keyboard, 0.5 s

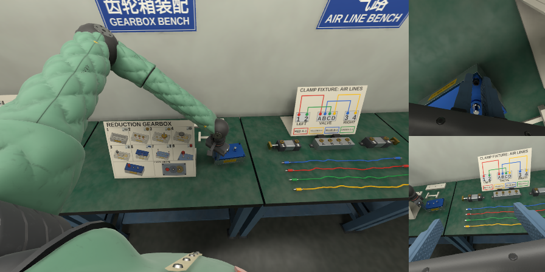R 655 219 108, -17 50 85, 98 -1 20, 110. L 60 705 500, 0 100 0, -77 0 64, 14. Base. Head 16 47. Camera 1593, 0 74 68, 100 0 0

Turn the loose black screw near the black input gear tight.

R> d2 f1 L> d2 r1 q61
